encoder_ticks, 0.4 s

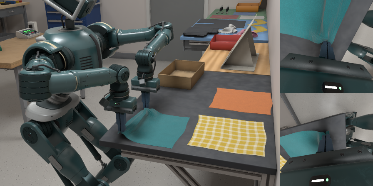R joints 104 58 -108 129 -87 81 -21, 346 -212 815, 0 0 -100, -100 -1 0, 2. L joints 98 17 -99 110 95 -81 1, 361 4 814, 0 0 -100, -100 1 0, 2. Torso joints 256. Base. Camera 800 -1125 1358, -35 86 -37, 93 37 -4
3235,2712,822,3520,1052,2970,1810,2,3158,2241,918,3296,3124,1127,2061,2,256,0,0,2048

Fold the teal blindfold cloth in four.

3264,2692,853,3466,1107,3007,1772,3,3189,2243,937,3251,3167,1103,2013,3,256,0,0,2048
